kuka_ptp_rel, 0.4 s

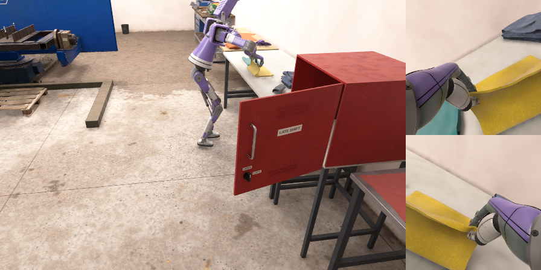R joints 101 53 -109 129 14 -65 102, 471 -118 911, 19 15 -97, 98 0 20, 0, tips 15 39 124, 22 54 125, 5 53 124, -13 49 122. L joints 100 54 -108 129 13 -65 101, 471 123 912, 20 -14 -97, -98 1 -20, 0, tips 15 -38 123, 20 -54 125, 4 -52 124, -12 -48 122. Torso joints 459. Base. Camera -504 -2870 1742, 13 86 -50, 99 -14 0

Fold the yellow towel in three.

R: PTP_REL {A1 -0.03, A2 0.15, A3 -0.02, A4 0.42, A5 -0.24, A6 -0.28, A7 0.11}
L: PTP_REL {A1 -0.02, A2 0.14, A3 -0.02, A4 0.48, A5 -0.22, A6 -0.35, A7 0.11}
SET_base({forward 44.8, left -0.6, turn_left 0.07})
